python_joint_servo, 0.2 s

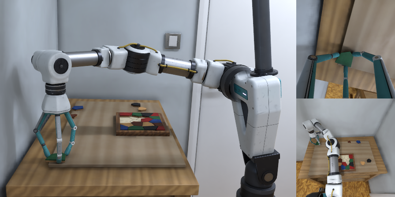R joints 111 4 -102 45 -75 90 54, 711 51 28, 0 0 -100, -96 26 0, 51, tips 0 -31 200, 29 17 200, -27 16 200. Torso joints 215. Base. Camera 550 1040 476, -12 -96 -25, -99 11 4
arm.servo_j([1.944, 0.075, -1.777, 0.777, -1.302, 1.579, 0.950])
arm.gripper.move(0.051)
arm.move_thumb(0.000, -0.031, 0.200)
arm.move_index(0.029, 0.017, 0.200)
arm.move_middle(-0.027, 0.016, 0.200)
torso.move(0.215)
base.move(0.000, 0.000, 0.000)

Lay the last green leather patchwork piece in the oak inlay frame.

arm.gripper.move(0.036)
arm.move_thumb(0.000, -0.028, 0.199)
arm.move_index(0.023, 0.013, 0.198)
arm.move_middle(-0.022, 0.012, 0.198)
